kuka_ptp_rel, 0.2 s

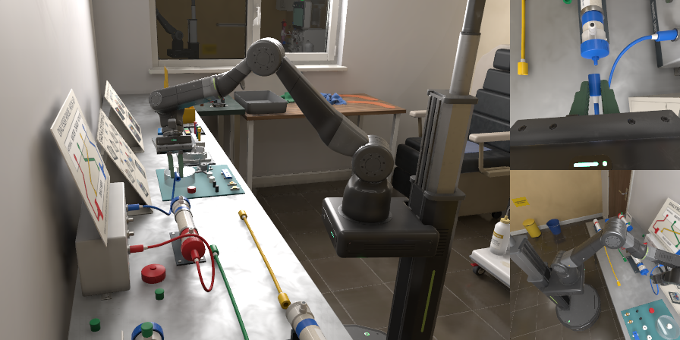R joints 14 56 51 27 89 59, 653 -101 142, -12 50 -86, 97 22 -1, 16. Torso joints 506. Base. Camera 491 1222 663, -6 -93 -36, -100 6 3

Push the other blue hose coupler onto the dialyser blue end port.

PTP_REL {A1 -0.37, A2 1.65, A3 1.40, A4 0.19, A5 -2.87, A6 -1.08}
GRIP(0.3)
